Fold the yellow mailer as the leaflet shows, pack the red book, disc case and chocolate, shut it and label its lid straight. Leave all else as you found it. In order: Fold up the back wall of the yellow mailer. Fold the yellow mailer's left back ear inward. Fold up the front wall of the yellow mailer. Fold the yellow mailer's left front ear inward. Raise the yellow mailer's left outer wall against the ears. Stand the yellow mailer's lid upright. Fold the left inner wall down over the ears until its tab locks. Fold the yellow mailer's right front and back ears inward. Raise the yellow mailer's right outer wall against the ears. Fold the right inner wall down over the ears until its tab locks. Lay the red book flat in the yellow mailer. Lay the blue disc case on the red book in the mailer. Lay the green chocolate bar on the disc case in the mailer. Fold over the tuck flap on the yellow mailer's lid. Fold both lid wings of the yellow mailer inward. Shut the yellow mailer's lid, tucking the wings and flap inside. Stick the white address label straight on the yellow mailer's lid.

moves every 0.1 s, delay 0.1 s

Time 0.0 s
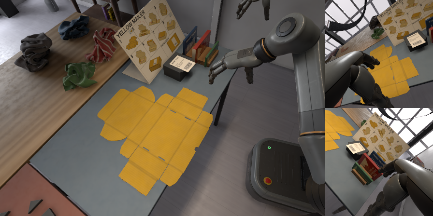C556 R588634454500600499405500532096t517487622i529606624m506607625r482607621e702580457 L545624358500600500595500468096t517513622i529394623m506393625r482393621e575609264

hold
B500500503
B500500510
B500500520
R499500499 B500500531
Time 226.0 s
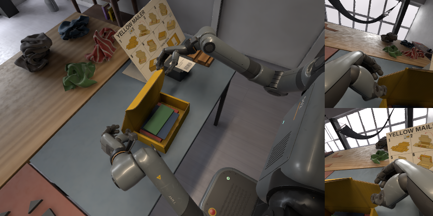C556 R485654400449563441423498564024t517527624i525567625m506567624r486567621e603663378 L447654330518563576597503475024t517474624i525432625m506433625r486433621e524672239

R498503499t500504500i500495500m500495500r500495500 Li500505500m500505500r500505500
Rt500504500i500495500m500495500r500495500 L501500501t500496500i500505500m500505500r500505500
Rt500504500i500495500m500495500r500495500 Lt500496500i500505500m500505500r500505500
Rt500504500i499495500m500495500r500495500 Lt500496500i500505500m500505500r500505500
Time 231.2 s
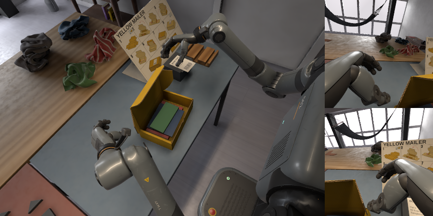C556 R494645405451571449423491563060t517509624i527585625m506585625r484585621e602664377 L444644326523571566591508460060t517492624i527415625m506415625r484415621e509665233

R492510505502484506500 L493510505505516504500
R492511505502483505500 L493511505504516504500
R492509505502483506500 L492510505504516504500
R492509505502483506500 L492510506505517504500
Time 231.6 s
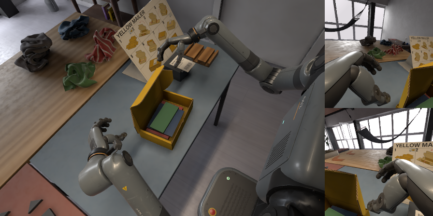C556 R490649407459568440410483541060t517509624i527585625m506585625r484585621e599661381 L442648328535569564578517439060t517492624i527415625m506415625r484415621e506663232

R492510504502484506500 L493511506505517504500
R492510504502484506500 L493510505504516504500
R492510504502484505500 L493510505504516504500
R492509504502484505500 L493510506505517504500
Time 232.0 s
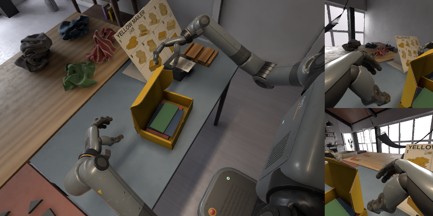C556 R487654408469567432405473516060t517509624i527585625m506585625r484585621e592657385 L439653331546567558559526423060t517492624i527415625m506415625r484415621e500660235

R491509503502483505500 L494509507504517505500
R491508499503484505500 L497508509503517505500
R491505490505485503500 L505504513500516506500
R491501481506487500500 L513500517498516507500
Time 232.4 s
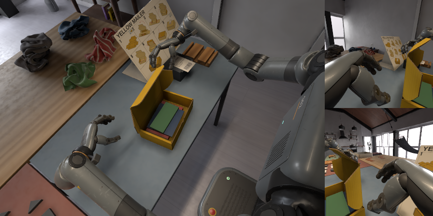C556 R483657408482567428407465492060t517509624i527585625m506585625r484585621e582649389 L437657334556567549535534413060t517492624i527415625m506415625r484415621e492654242

R492498474507488499500 L519498519496515508500
R492498473507490498500 L520497519495513508500
R495498483505494498500 L513498512497508506500
R498499494 L504499504499503502500
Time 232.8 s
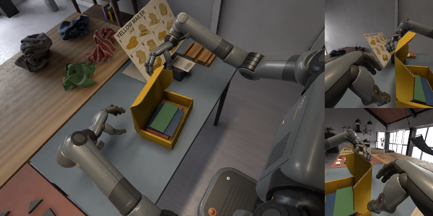C556 R480657398495574433409469472060t517509624i527585625m506585625r484585621e576646389 L445656342556576533512532406060t517492624i527415625m506415625r484415621e487649249

hold
hold
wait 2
R501499492500496501500 L516500503500496500500
R502499484501492502500 L531500505501491499500
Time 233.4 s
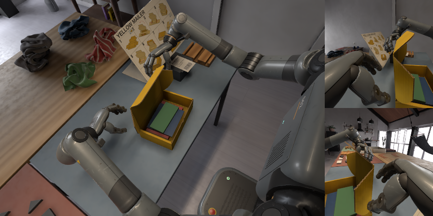C556 R480657397495575434409469472060t517509624i527585625m506585625r484585621e575646389 L445656342556577532510532406060t517491624i527415625m506415625r484415621e486649250

R507500480499496503500 L535501504504490497500
R512502478496503504500 L531501502506492496500
R518507475497503505500 L531505499506499499500
R523511474500499504500 L531510497504506503500
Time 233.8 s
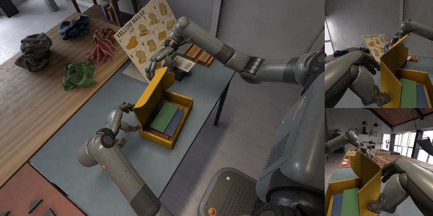C556 R483657389495573432412465469060t517508624i527585625m506585625r484585621e579651386 L458657344553573542524535409060t516492624i527415625m506415625r484415621e498659243

R524516475505495501500 L529516495499510505500
R521518478508493498500 L525518493495512505500
R512512487505495498500 L514512495495508503500t502499500
hold
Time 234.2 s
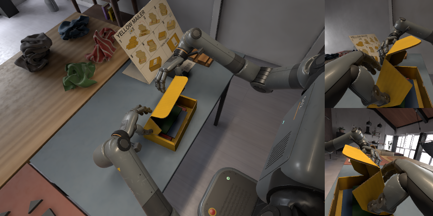C556 R493663379496577437415464462061t517508624i527586625m506585625r484585621e590659381 L470662342554577535510536407060t516492624i527415625m506415625r484415621e502662239

Ri500497500 L500501501500500500500
Rt500502499i500496500
Lt500498500
R499502498i500495500 L502500502t500497500
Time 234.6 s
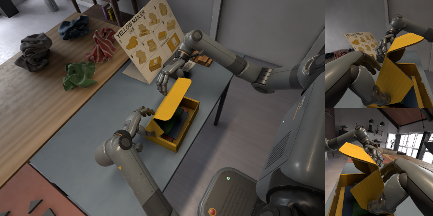C556 R494664378497578437415465460063t517507623i527588624m506585625r484585621e590659381 L472664341554578532507534406061t518493624i527415625m506415625r484415621e502662239

Rt500503500 L504500505i500501499
R499501498i499495501 L505500506t500497500
R499501498i499495501 L505500506t500496500
R499501498t500505501 Li500499500
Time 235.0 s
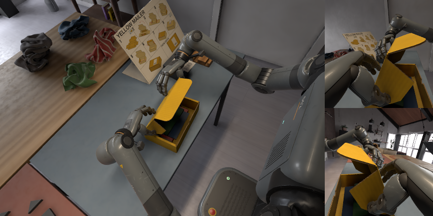C556 R494664378497578437415465460062t517506623i527585625m506585625r484585621e590660380 L473664343554578532507534406061t517493623i527416624m506415625r484415621e502662240

L502500502t500495500
Rt500506501
hold
Ri500497500 Lt500494501
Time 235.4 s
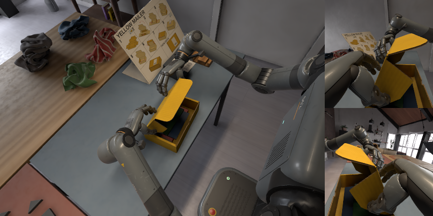C556 R494664377497578437415465460061t517508624i527584625m506585625r484585621e590660380 L473664344554578532507534406061t517493623i527415624m506415625r484415621e502662240

Li500500501
Rt500502500i500498500m500499500r500497500
Rt500505500i500497500m500498500r501494500 Lt501495500
Rt500506500 Lt501498500m500501500r500502500
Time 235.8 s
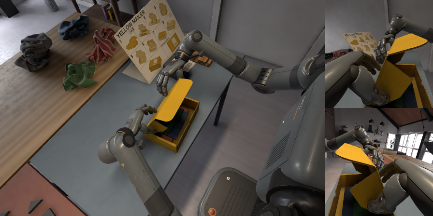C556 R494664377497578437415465460060t517508624i527584625m506585625r484584621e590660380 L473664344554578532507534406060t516492624i527415625m506415625r484415621e502662240

Lt500496500i500503500m500502500r500505500
Lt500492500i500505500m500503500
Rt500504500 Lt500490499i500505499
Rt500502500i500498500 Lt500494500i500503500r500502500
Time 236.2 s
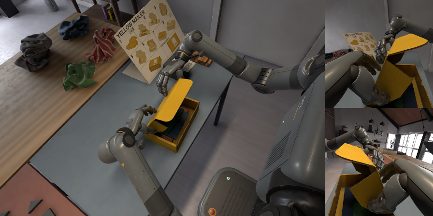C556 R494664377497578437415465460058t517509624i527584625m506583625r485579621e590660380 L473664344554578532507534406058t517491624i527416625m506417625r484419621e502662240

Rt500501500i500499500 Lt500494500i500504500m500502500r500503500
Rm500501500 L500499500r500504500
Rt500500499 Lt500496500
Ri500499500 Lt500497500i500503500
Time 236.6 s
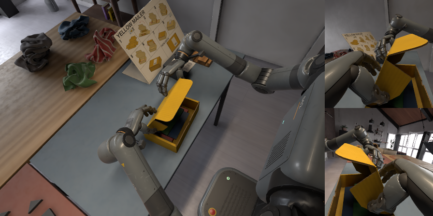C556 R494664377497578437415465460060t517508624i527585625m506584625r485579621e590660380 L474664344554578533507534406055t517490624i527417625m506419625r485423621e502662240

Rt500501500 Lt500498500i500502500
Ri500499500
Rt500501501i500500501 Lt500498500
Ri500501500 Lt500498500i500501500
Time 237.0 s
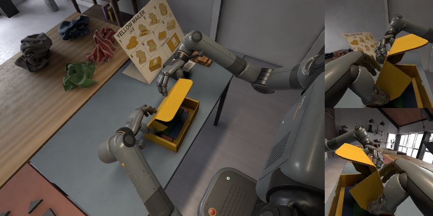C556 R494664377498578437415465460062t517506624i527585625m506584625r485579621e590660380 L473664344554578533507534406056t516491624i527417625m506419625r485424621e502662240

Rt501503500i500499500 Lm500499500
Rt501508500i500496500m500499500 Lt500498500
hold
R501501499501500502500m500498500 L501501499501500502500
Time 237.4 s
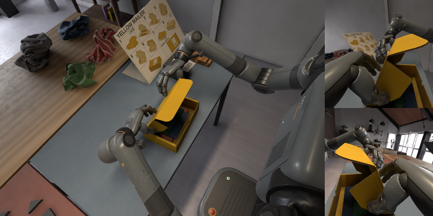C556 R494665377498578437415465460060t517508624i527585625m506584625r485579621e590660380 L473664344554578533507534406058t516492624i527417625m506418625r485424621e502662240

R503503498503500505500i500496500 L504502498503500506500
R505504497505500508500t500504500 L506503497505500508500
R505505496505500509500t500502500i500497500 L506504497505500509500
R505505497505499508500t500501500i500498500m500501500 L505504497505500509500
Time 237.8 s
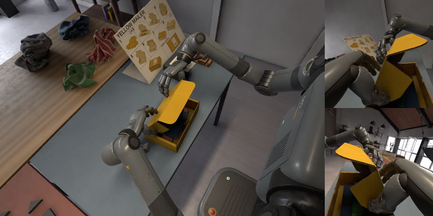C556 R495666377490580441418460459058t517509624i527585625m506582625r485579621e593661379 L475665343546581537504539408058t516492624i527416625m506418625r485424621e505663238

R505505497505499508500 L505505497505501509500
R504506497505500509500t499500500 L505505497505501508500
R504506498506500509500i500499500m500501500 L505505497505500508500
R503505499505500506500t500501500 L504504498504500507500
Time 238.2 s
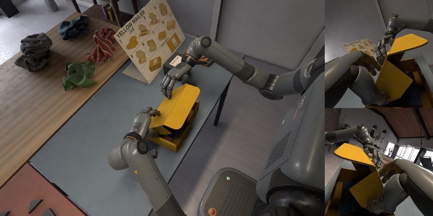C556 R497668376479582447424452455060t517508624i527585625m506583625r485579621e598664375 L476667342535583542498546411058t516492624i527416625m506418625r485424621e509665234

R501503499502500503500i500498500
Rt500505500i500496500m500499500
Rt500507500i500495500
hold
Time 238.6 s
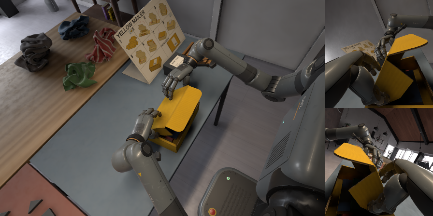C556 R497669375476583449427450454060t517507624i527585625m506583625r485579621e600665374 L477667342531584545496548412058t516492624i527416625m506418625r485424621e511666233

Rr500499500
Rt500503500i500497500
Rt500502500
R500500500500499498500t500501500i500498500 L500500500499500499500
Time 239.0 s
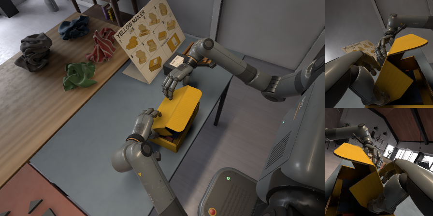C556 R497669375476583449426450454058t517509624i527585625m506583625r485579621e600665374 L477667342532584544496548412058t516492624i527416625m506418625r485424621e511666233

R501499501498499493500 L502500499496500495500
R502499501496498488500t500501500 L503499499493499491500
R503498500496497487500t500501500i500498500 L503498498491499489500
R503497500496498487500m500501500 L503498498491500489500
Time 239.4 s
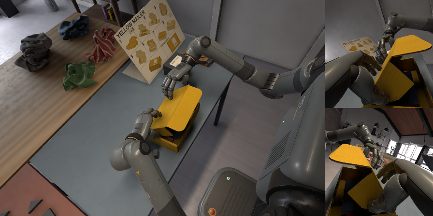C556 R498668376487583446422458454060t517508624i527585625m506583625r485579621e598664376 L478667341539584539501542409058t515492624i527416625m506418625r485424621e510666233

R503498500495498487500 L504498498492500489500
R505499502497498489500 L503499495493499492500
R511503510502498497500t501502500 L498503485497500500500e503500493
R516506514506498505500t501503500m500499500 L496506479502501507500
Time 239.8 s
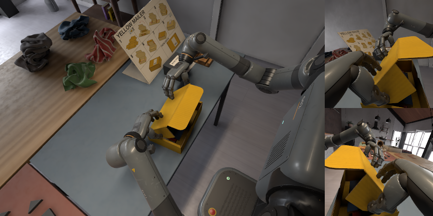C556 R501668376503581442417469453061t516507624i527586625m506583625r485579621e595660381 L479667339550581530506531405058t515491624i527416625m506418625r485424621e506664234

R514507509507499509500t500501500i500499500m500502500r500503500 L499507483504501510500t501501500i500499500m500497500r499491500
R509507503506500510500r499507500 L502507491505501511500
R506508501506500510500t500499500i500498500 L502508494505500510500
R505509501506500510500 L502509495505500510500
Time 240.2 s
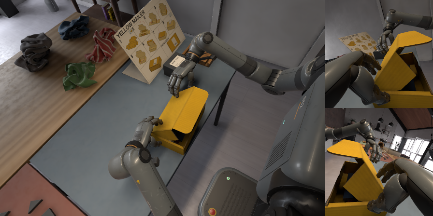C556 R506671380492586449422463449061t517509624i527588624m506585625r484583621e601662380 L478670332538586535500538407060t517491624i527413625m506416625r484416621e511665229

R505509500506500510500i500495501 L503509497505501510500i500503500m500499500
R504509499506500509500 L503509498505501510500i500504500
R503509498506499509500i499494501 L504509498505500510500i500505500
R502510498506499510500i499494500 L504510499505500511500i500505500
